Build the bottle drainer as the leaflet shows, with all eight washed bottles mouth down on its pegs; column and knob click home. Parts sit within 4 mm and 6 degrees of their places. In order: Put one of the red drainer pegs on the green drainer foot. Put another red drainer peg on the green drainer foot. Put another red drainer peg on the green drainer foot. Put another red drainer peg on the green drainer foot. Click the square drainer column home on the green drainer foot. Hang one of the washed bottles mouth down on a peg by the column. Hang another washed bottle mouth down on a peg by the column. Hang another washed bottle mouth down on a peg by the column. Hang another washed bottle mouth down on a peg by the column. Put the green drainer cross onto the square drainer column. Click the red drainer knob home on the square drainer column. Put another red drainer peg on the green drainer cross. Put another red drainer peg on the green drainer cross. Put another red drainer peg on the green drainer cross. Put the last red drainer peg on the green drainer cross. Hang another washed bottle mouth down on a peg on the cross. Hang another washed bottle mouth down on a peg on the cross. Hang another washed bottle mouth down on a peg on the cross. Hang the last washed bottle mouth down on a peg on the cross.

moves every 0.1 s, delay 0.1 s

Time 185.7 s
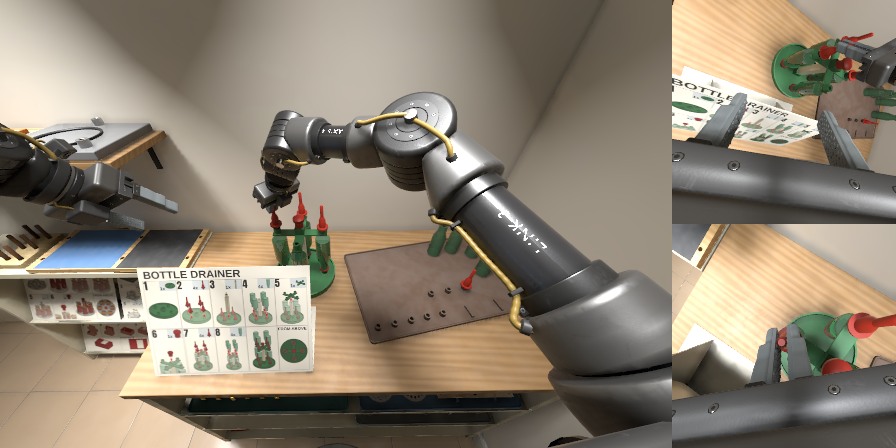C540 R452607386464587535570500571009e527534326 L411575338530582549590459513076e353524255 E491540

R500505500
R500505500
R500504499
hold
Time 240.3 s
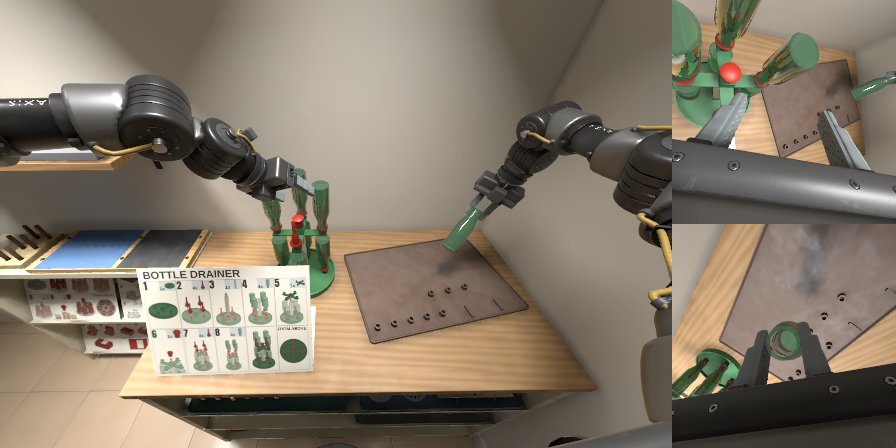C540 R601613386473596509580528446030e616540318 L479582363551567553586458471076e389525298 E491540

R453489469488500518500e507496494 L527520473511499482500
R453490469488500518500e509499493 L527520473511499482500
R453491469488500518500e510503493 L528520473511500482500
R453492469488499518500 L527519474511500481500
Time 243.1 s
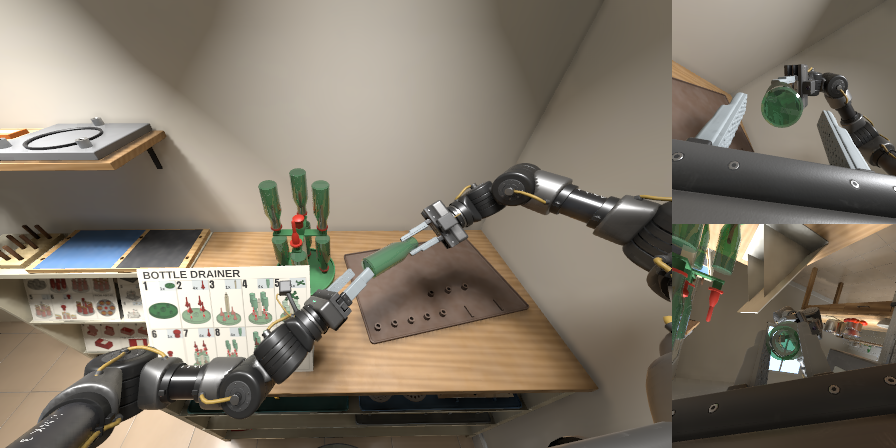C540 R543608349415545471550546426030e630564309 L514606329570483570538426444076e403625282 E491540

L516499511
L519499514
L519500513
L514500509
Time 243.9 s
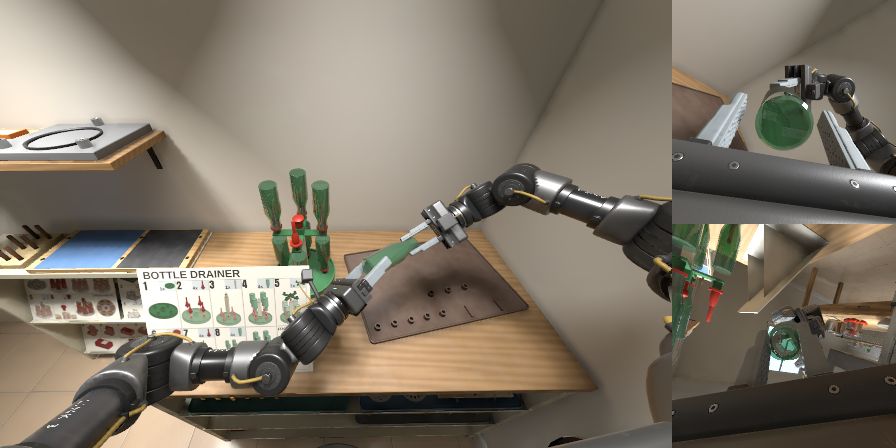C540 R543608349415545471550546426030e630564309 L524605336570483570537426444076e413624287 E491540

L500500500500500500460
L500500500500500500460
L499500500501500500460
L499500499501500500460
R500499500499500501500 L500500499500500500460
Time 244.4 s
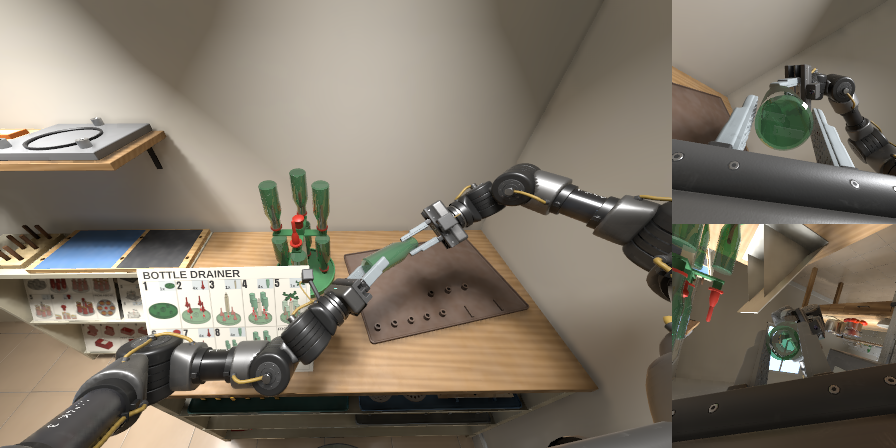C540 R543608349415545471550546426030e630564309 L523605336570482569537426444049e412624287 E491540

L500500499500500500490
R500499500500500500526 L500500500500500500490
L500500499500500500490
hold
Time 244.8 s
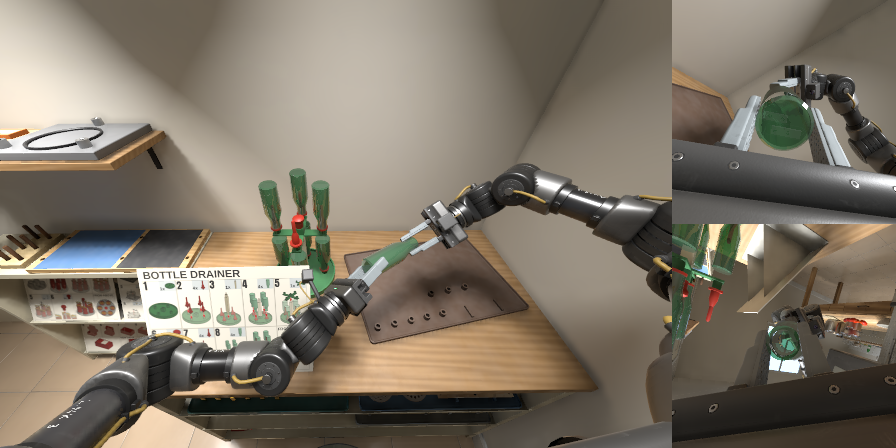C540 R543608349416545471550546426038e630563309 L524606336570482570537426444049e413624287 E491540

L499499500
hold
hold
L499499499
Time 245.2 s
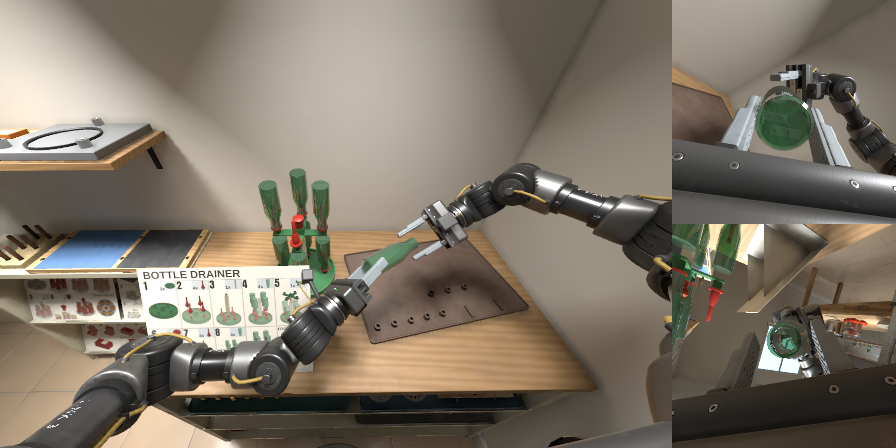C540 R543608349415545471550546426056e630564309 L523606336570483570538426444049e412624287 E491540

R503500501 L496498498
R506500504 L492496498
R511500510 L485490500
R514500515 L478483505e477483507
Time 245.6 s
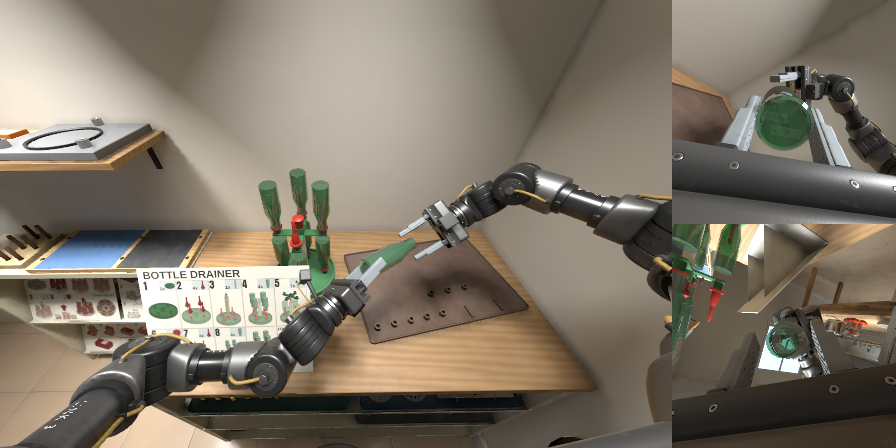C540 R545608350415544471550546426056e629563310 L521605336570483570538426444049e409623287 E491540

R515500518 L472473513499500501500
R512500519 L470465520499501502500
R507500516 L470460523497501505500
R503500511 L471458525496501508500
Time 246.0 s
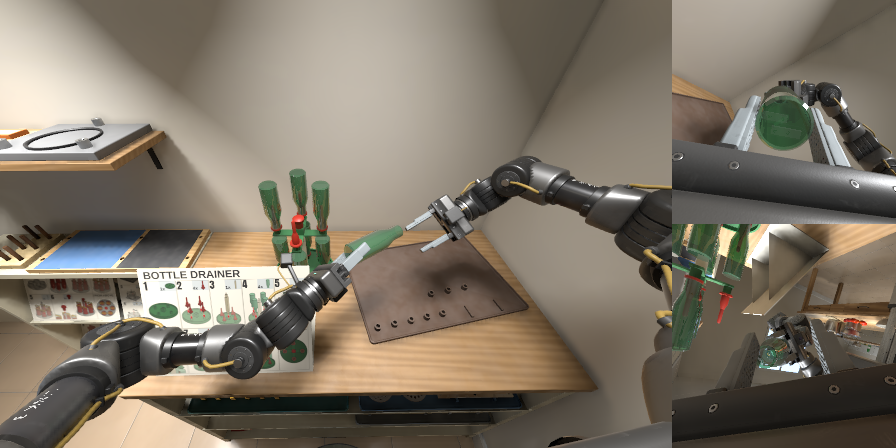C540 R551608358415544471549546426056e625559314 L510593341570486569539426445049e396607294 E491540

R500500505 L473459524494501511500e462412523
L475462522492501513500
L477467519491501515500
R501499499 L478471517490501517500
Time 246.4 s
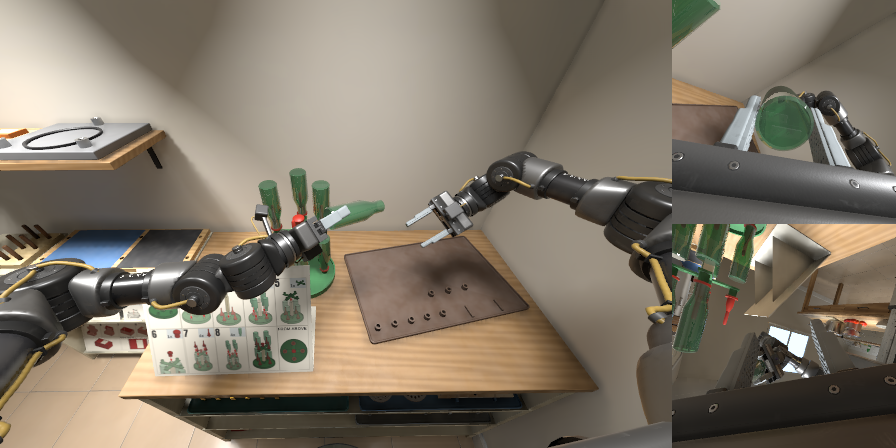C541 R551608360415545471550546426056e623558315 L500577351572504569550429451049e382569300 E491540

L480476516489501518500
L481480514489500518500
L483484512489500518500
L485486511489500518500
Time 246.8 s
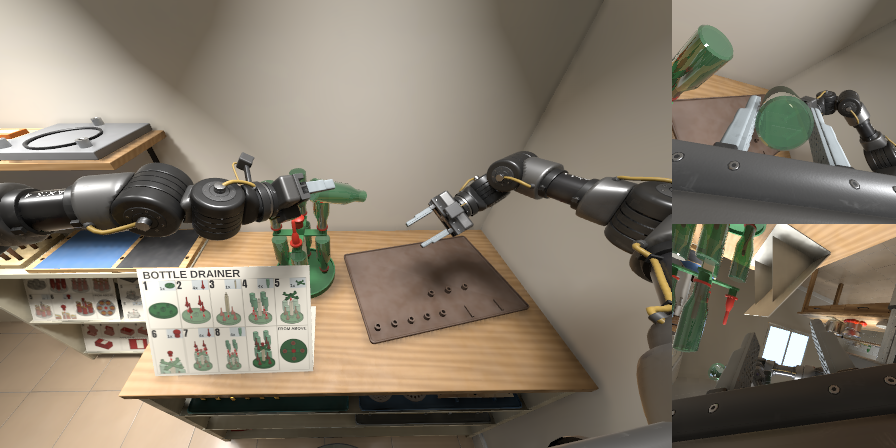C540 R551608360415545471550546426056e623558315 L491568357569532565567437460049e382537298 E491540

L486487510490501517500e516451493
L486488509490501517500
L485489508490501517500
L486490508490501517500
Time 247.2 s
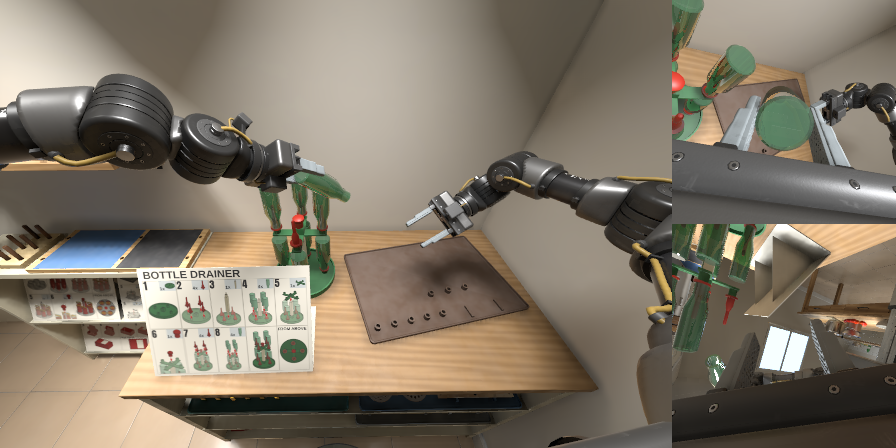C540 R551608360415545471550546426056e623558315 L485563361559557557580450468049e389519296 E491540

L486492508490501517500
L486493508490501518500
L486495507491501518500
L486496507491501517500
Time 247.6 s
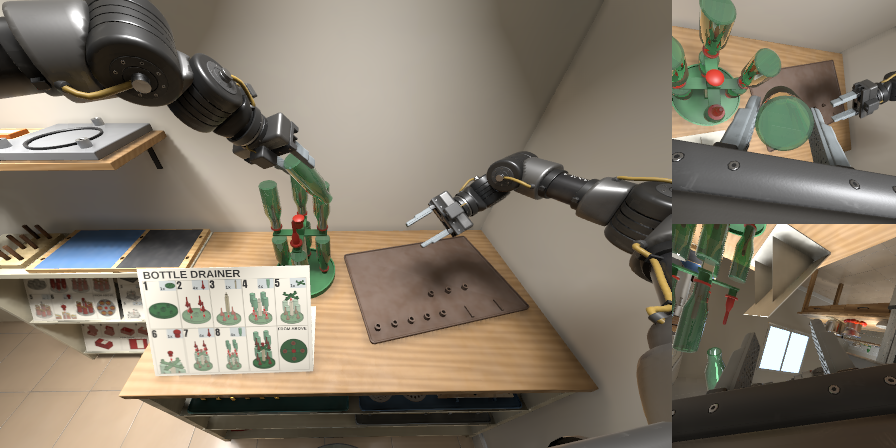C540 R551608360415545471550546426056e624558315 L479560365543578546590467472049e402507295 E491540

L487500506490501517500
L487503506490500517500
L489509505491501517500
L490513504492501516500
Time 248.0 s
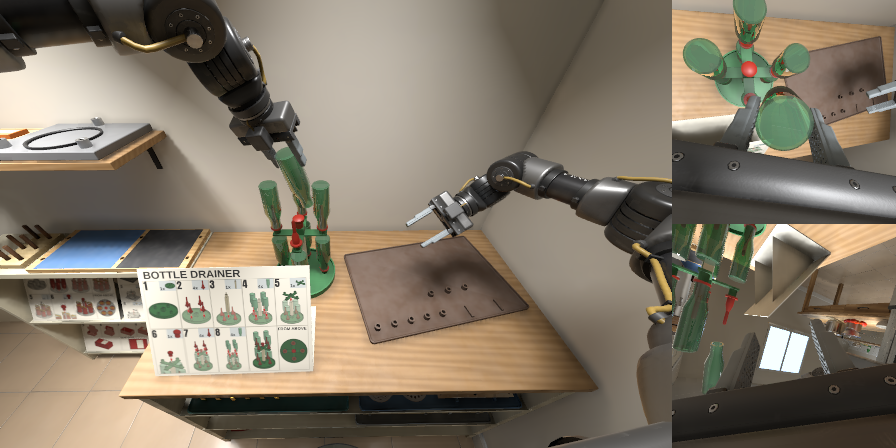C540 R551608360415545471550546426056e624558315 L474561367523591534596486475049e420501296 E491540

L493515502493501512500
L495515501495500508500
L496514500498500505500
L498511500
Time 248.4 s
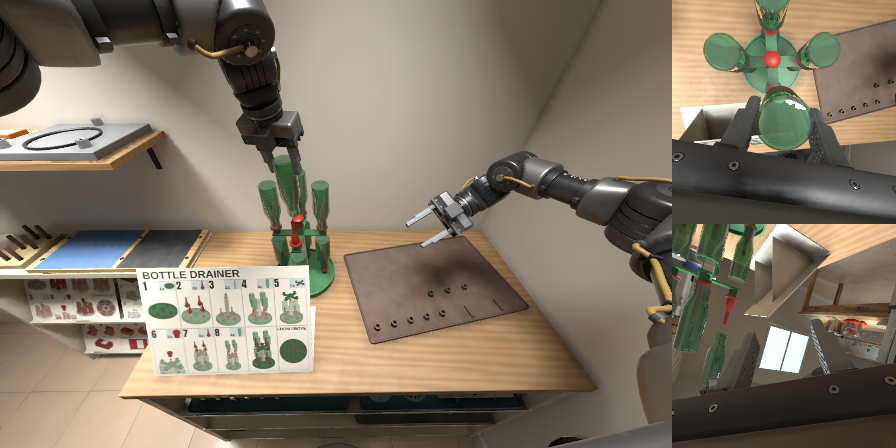C540 R551608360415545471550546426056e623558315 L471567368508597525597498475049e430502298 E491540

L499506499
hold
hold
hold
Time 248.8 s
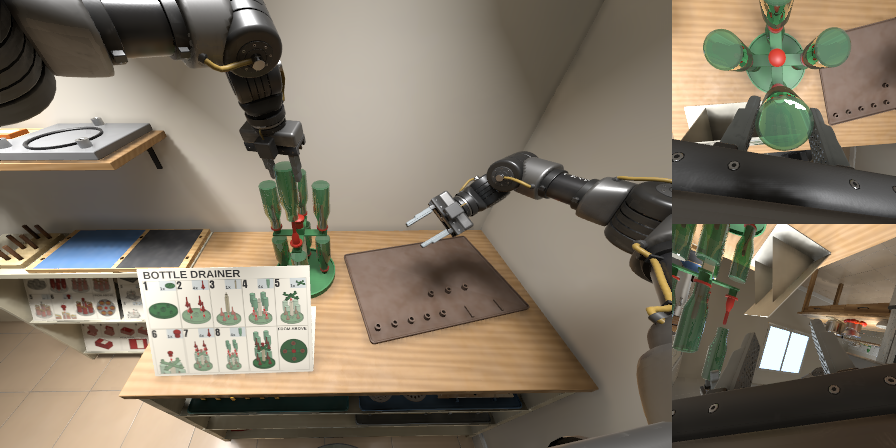C540 R551608360415545471550546426056e624558315 L471569368507596525597500475049e430503299 E491540

L500501500
L500505500
L500511500
L500517500
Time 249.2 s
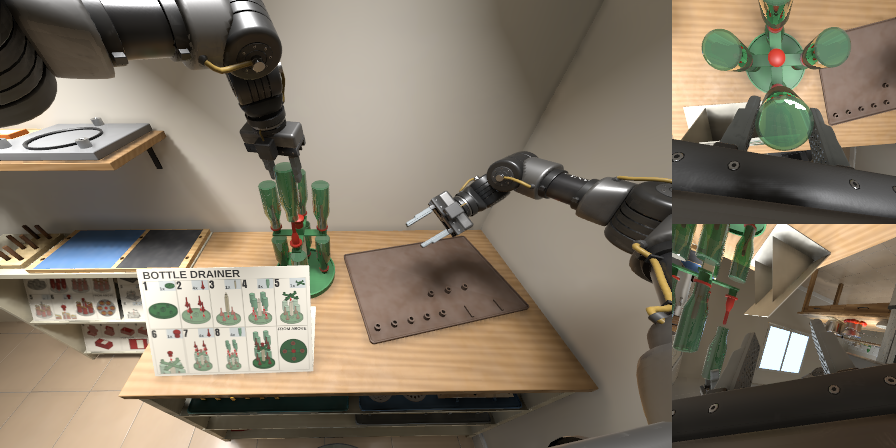C540 R551608360415545471550546426056e623558315 L471571368507596525597500475049e429504300 E491540

L500522499
L500525499
L500526499e496510506
L500525499
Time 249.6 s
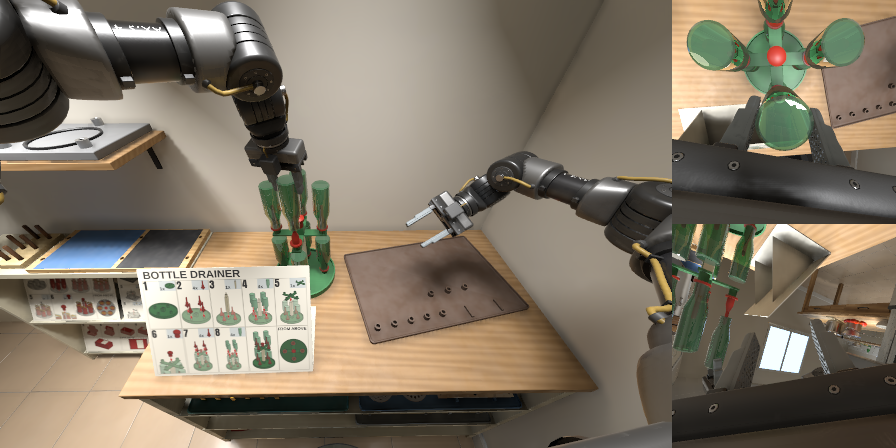C540 R551608360415545471550546426056e623559315 L471580368507596525597500475049e426508302 E491540

L500523499
L499520499
L499516499
L500509500
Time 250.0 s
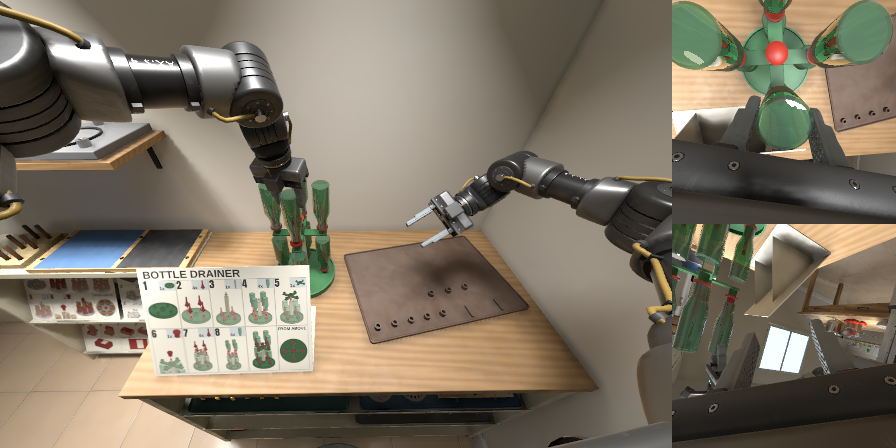C540 R551608360415545471550546426056e623558315 L471590368507596525597500475049e425512305 E491540

L500503500
L500500500500500501500
L500499499
hold
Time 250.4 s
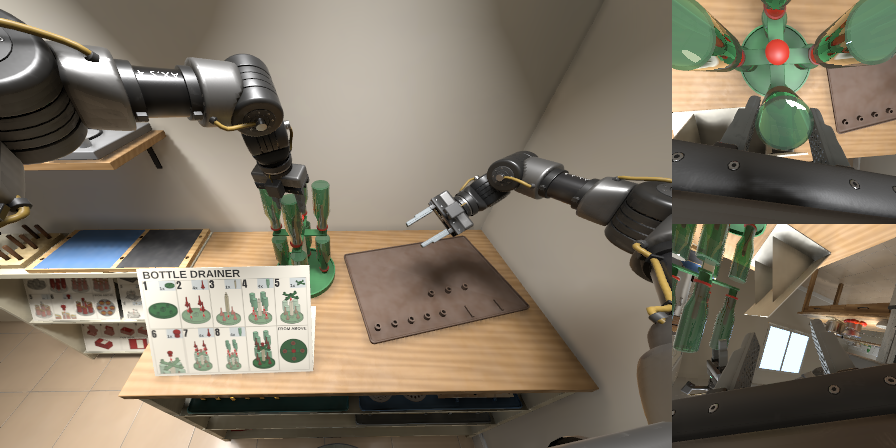C540 R551608360415545471550546426056e623558315 L471591368506597525597500474049e425513305 E491540

hold
hold
L499499500
hold
hold
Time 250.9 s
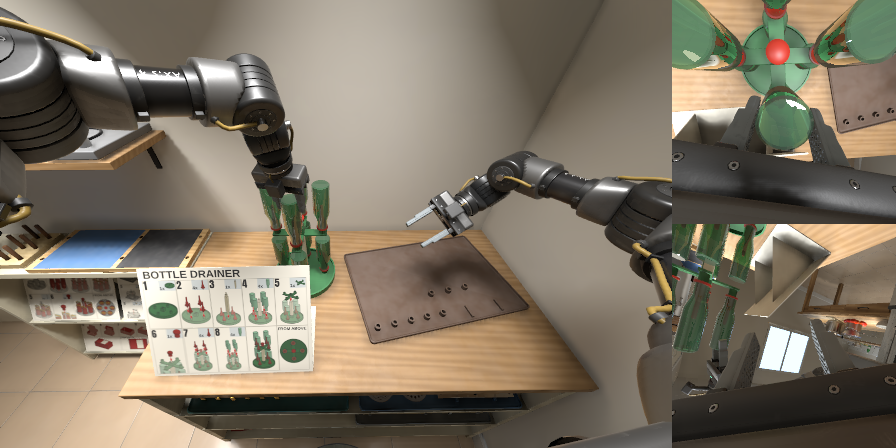C540 R551608360415545471550546426056e623558315 L471591368506597525597500474049e425513305 E491540

hold
L499500499500500500527
hold
hold
hold
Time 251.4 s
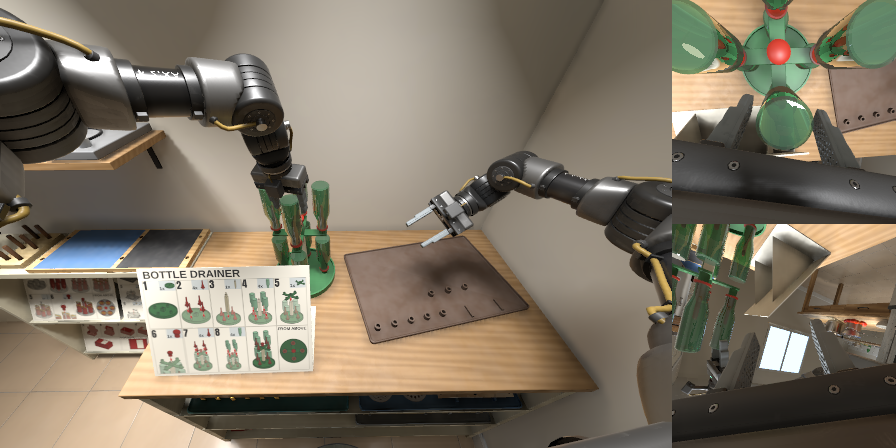C540 R551608360415545471550546426056e623558315 L471591368506597525597500474076e425513305 E491540

hold
hold
L500497500
L500493500500500499500
L500483499
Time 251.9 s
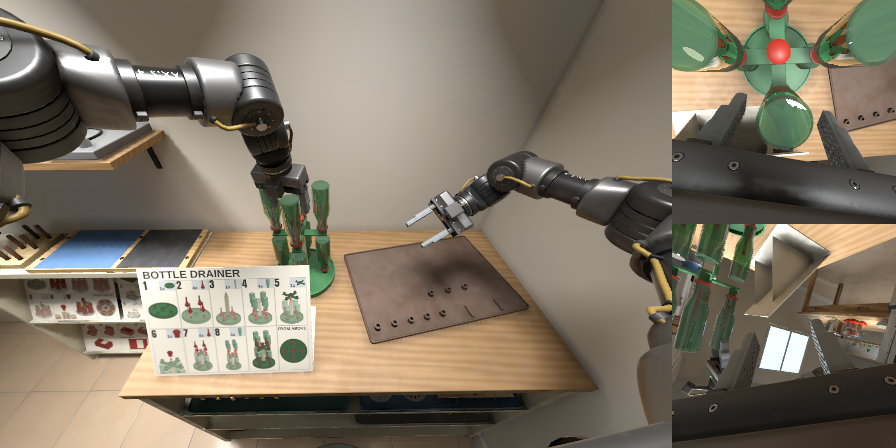C540 R551608360415545471550546426056e623558315 L471590368506597525597500474076e425512305 E491540

L497472498
L490466494
L480468489
L468472483
